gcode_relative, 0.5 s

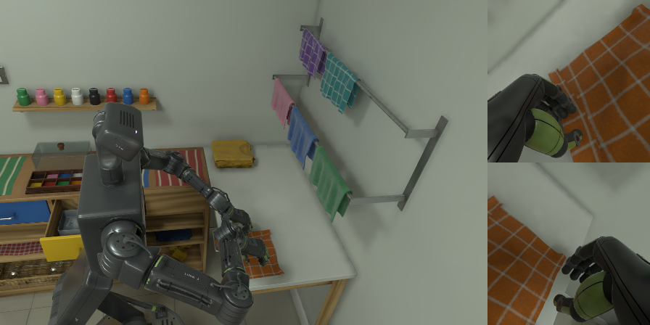R 485 -59 273, 9 0 -100, 100 3 9, 30, tips 15 24 124, 21 70 125, 4 69 125, -13 70 122, -28 72 109. L 488 133 197, 3 0 -100, -100 6 -3, 24, tips 15 -28 124, 21 -67 125, 4 -67 125, -13 -67 122, -28 -69 109. Base. Camera 131 -857 1383, 25 76 -60, 96 -25 10

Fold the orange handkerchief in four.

T1 G91 G1 X0.0 Y0.0 Z0.0 A0.0 B0.0 C0.0 S29.8
T2 G91 G1 X-0.1 Y-1.4 Z-5.4 A0.0 B0.0 C0.0 S25.0
